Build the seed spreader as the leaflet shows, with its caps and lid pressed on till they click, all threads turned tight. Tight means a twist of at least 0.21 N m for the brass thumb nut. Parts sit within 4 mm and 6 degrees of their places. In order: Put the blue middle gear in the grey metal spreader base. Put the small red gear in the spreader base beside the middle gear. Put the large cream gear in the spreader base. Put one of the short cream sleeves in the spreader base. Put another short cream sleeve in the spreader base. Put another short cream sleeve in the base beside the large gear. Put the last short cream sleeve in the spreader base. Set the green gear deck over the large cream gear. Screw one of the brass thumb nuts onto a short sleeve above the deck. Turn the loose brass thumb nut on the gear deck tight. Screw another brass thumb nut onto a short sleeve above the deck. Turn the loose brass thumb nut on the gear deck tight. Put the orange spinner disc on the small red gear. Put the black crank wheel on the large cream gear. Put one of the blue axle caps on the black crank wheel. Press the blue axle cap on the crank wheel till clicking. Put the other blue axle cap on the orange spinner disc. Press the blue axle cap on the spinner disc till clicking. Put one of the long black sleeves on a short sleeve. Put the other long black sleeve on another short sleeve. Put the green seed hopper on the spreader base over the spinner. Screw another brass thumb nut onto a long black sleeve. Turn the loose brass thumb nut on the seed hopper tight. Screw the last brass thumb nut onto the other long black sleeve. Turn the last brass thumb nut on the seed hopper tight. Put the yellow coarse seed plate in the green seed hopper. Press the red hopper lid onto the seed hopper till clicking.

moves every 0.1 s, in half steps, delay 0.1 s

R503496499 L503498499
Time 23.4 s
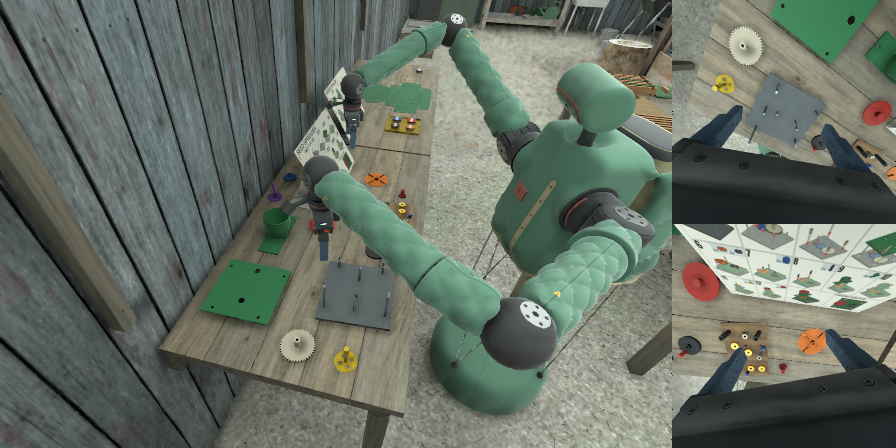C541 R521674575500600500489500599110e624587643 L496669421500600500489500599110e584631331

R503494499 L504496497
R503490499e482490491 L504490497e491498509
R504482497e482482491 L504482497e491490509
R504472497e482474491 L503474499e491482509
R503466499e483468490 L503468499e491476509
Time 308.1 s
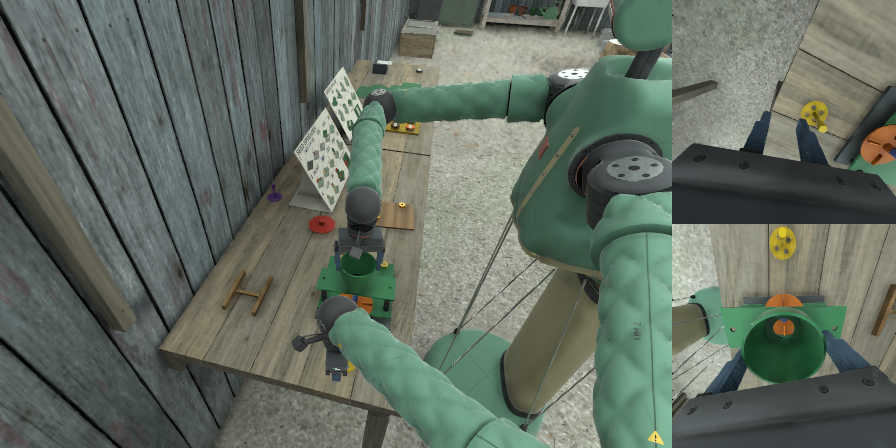C541 R521685413500600500400500497099e545622537 L507709353500600501506499600036e581610260

R502518501
R502514501
R504514502
R504512502
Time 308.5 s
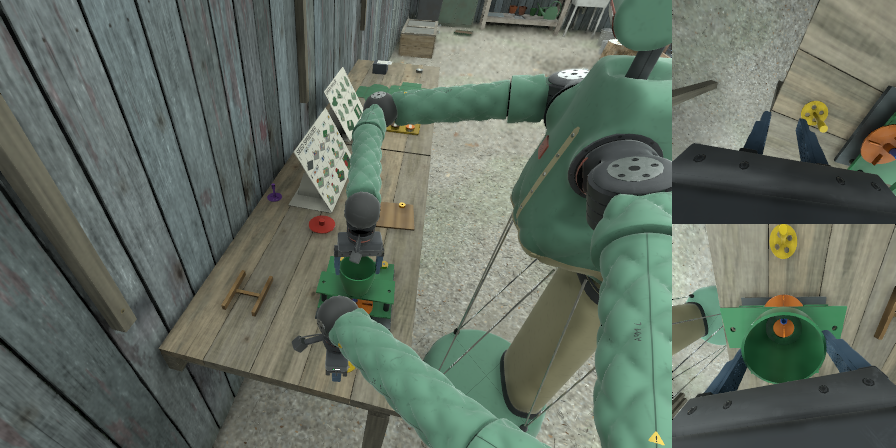C541 R521689413500600500400500496099e546624537 L507709353500600501506499600036e581610260

R502514501
R502514501
R502512501
R503510504
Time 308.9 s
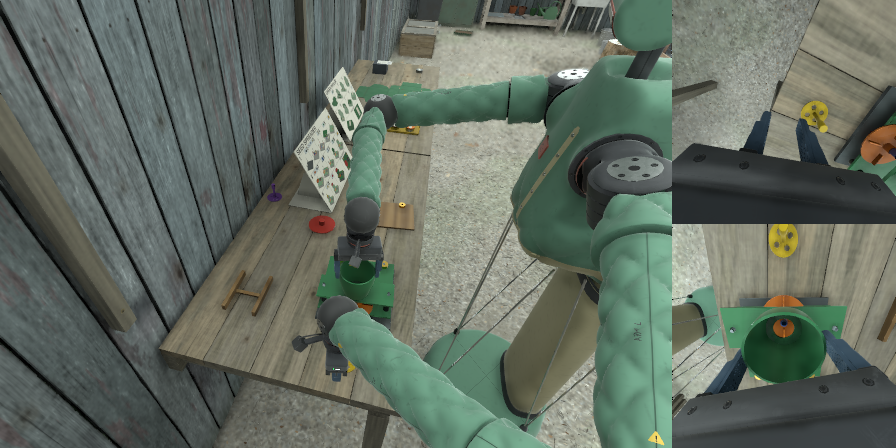C541 R521692413500600500400500496099e546626536 L507709353500600501506499600036e581610260

R504504502
hold
hold
hold
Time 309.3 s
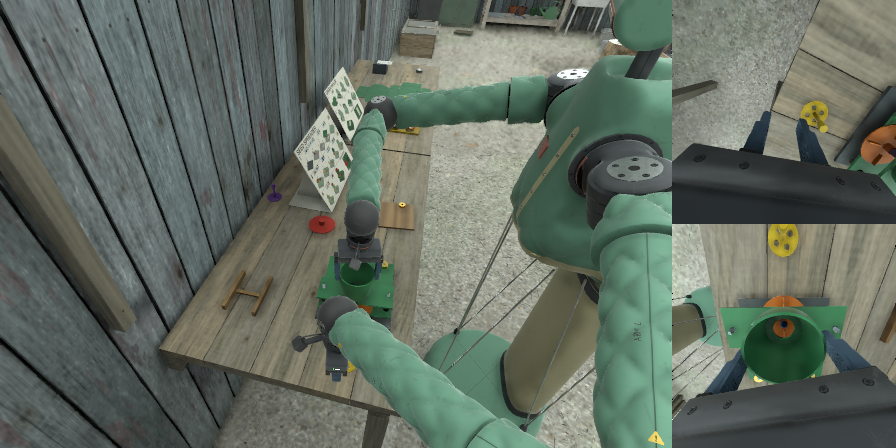C541 R521694413500600500400500496099e546627536 L507709353500600501506499600036e581610260

R502498501500500500511
hold
hold
hold
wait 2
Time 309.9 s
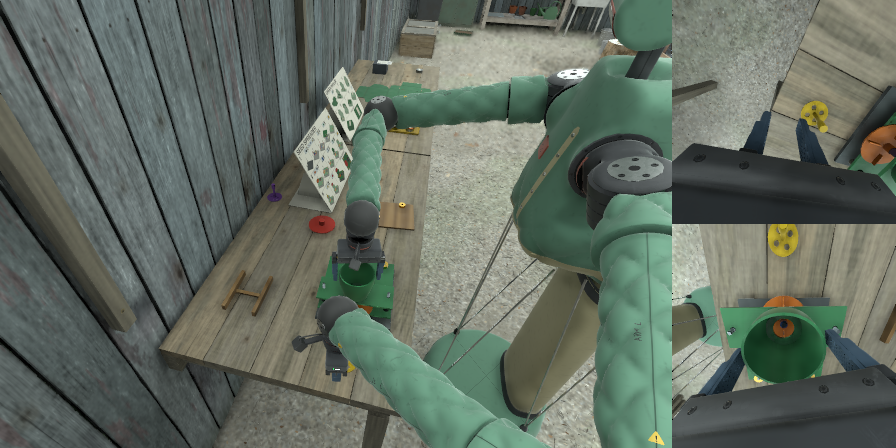C541 R521694413500600500400500496110e546627536 L507709353500600501506499600036e581610260

R503488504
R503472504
R505456509500500500460
R508446521500500500460e498470514
R514452549500500500460
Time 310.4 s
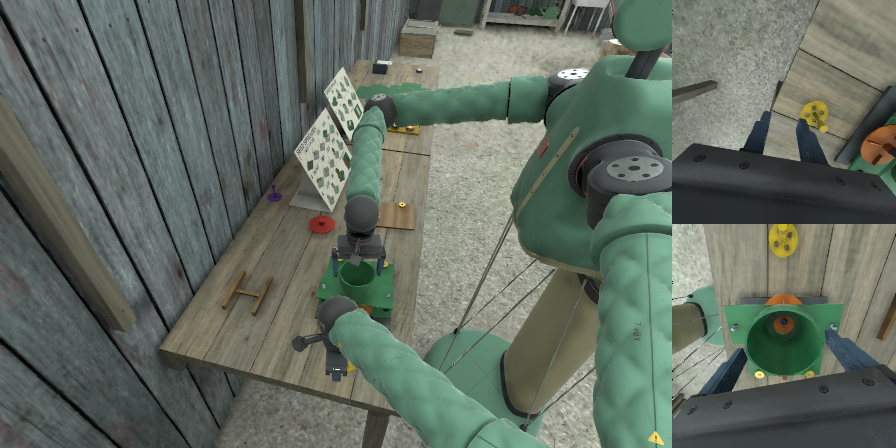C541 R521689413500600500400500496110e546625537 L507709353500600501506499600036e581610260

R522474579500498500460
R526498599500498500470
R527508610500498500500
R528516609500498500500e547504591
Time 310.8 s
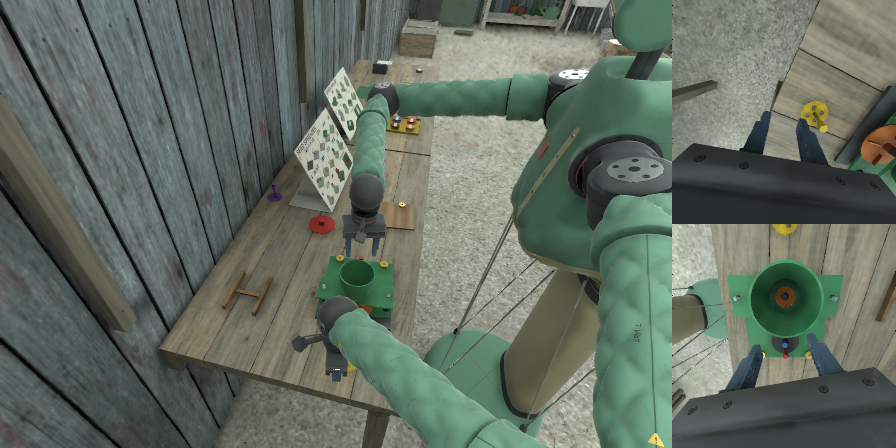C541 R524684428500600500400500495051e551621552 L507709353500600501506499600036e581610260

R529524607500498500500e551504589
R528530600e552508581
R527536602500498500500
R528540604
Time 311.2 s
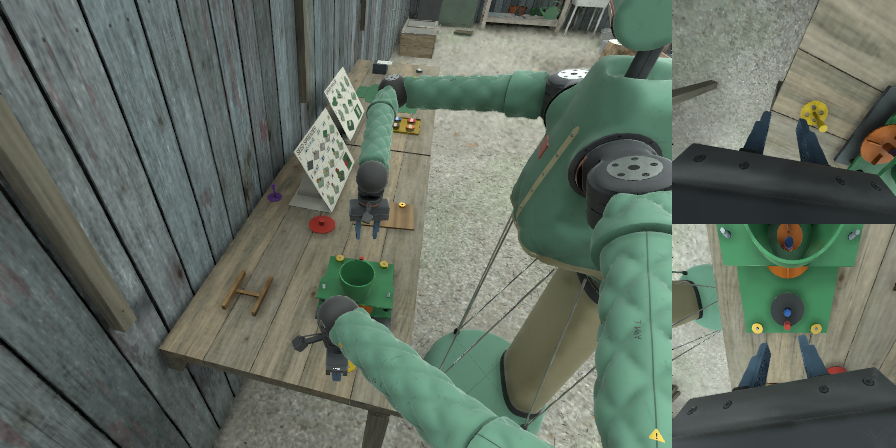C541 R530689451499600500400499494040e562621572 L507709353500600501506499600036e581610260

R528542604501498498500
R525542601
R526542599500498500500e566506565
R526542599e569502564
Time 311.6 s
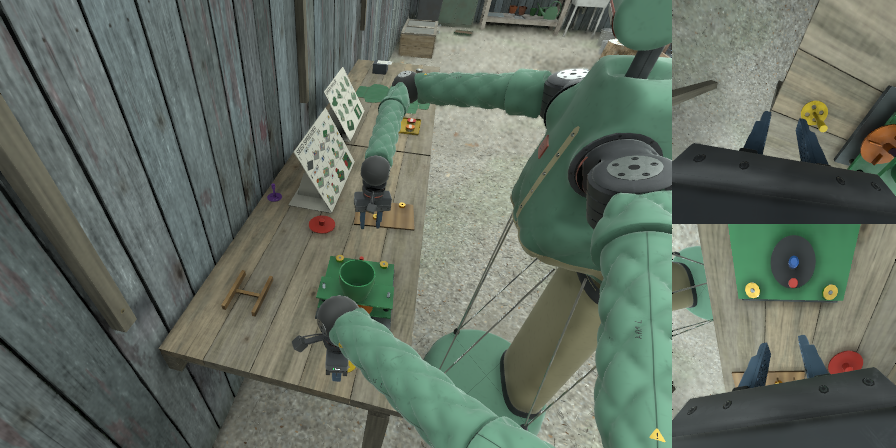C541 R535698473500600500400500493040e578624590 L507709353500600501506499600036e581609260

R525540601500498500500e571500561
R527542602
R527540602500498500500
R528540600
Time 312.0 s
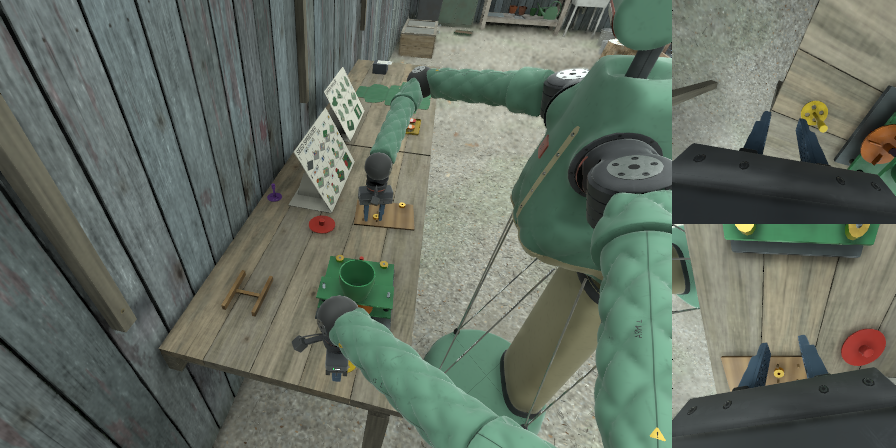C541 R540708494500600500400500491040e594624605 L507709353500600501506499600036e581609260

R526540599502498501500
R524538594e566496538
R523536586500498500500e560492533
R517534566
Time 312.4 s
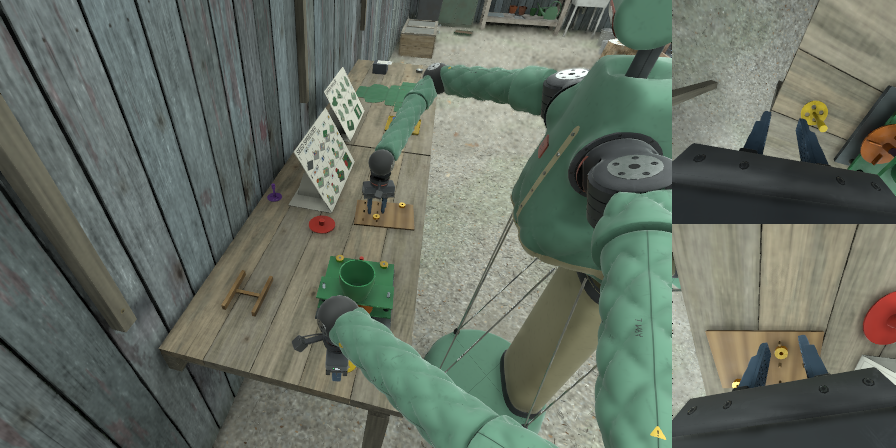C541 R545717515500600500401500490040e612624615 L507709353500600501506499600036e581610260

R512534545
R508530526
R504520511
R503512504
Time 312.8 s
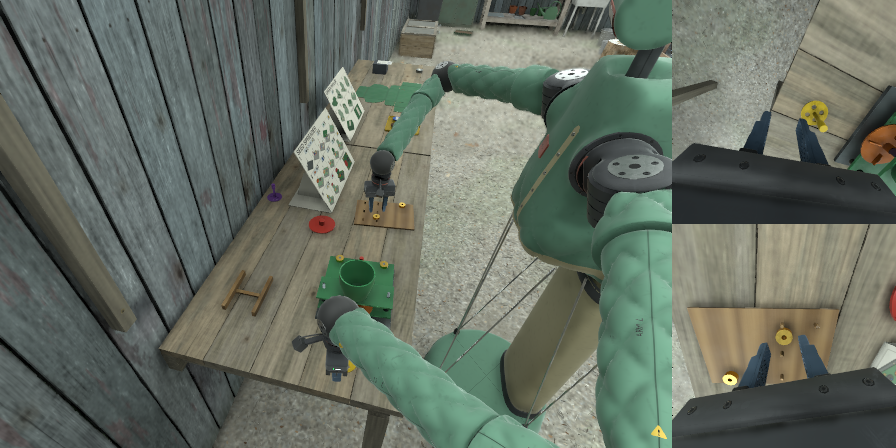C541 R548724525500600500401500489040e620624619 L507709353500600501506499600036e581610260

hold
hold
hold
R502508501
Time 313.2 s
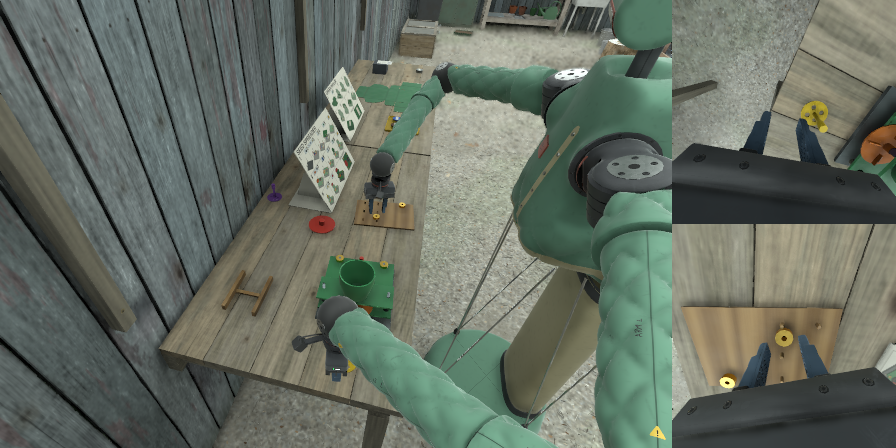C541 R548726525500600500401500489040e620625619 L507709353500600501506499600036e581610260

R502520501
R502526501
R502526501
R503522499
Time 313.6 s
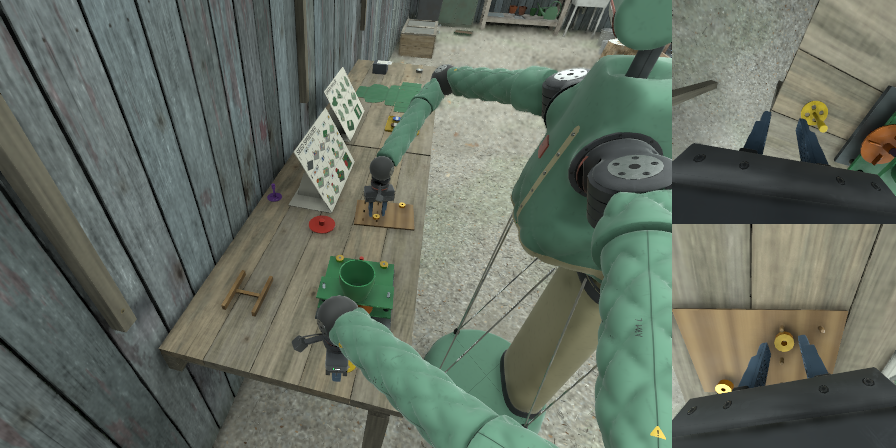C541 R548731525500600500401500489040e619627618 L507709353500600501506499600036e581610260

R503516499500500500460
hold
hold
hold
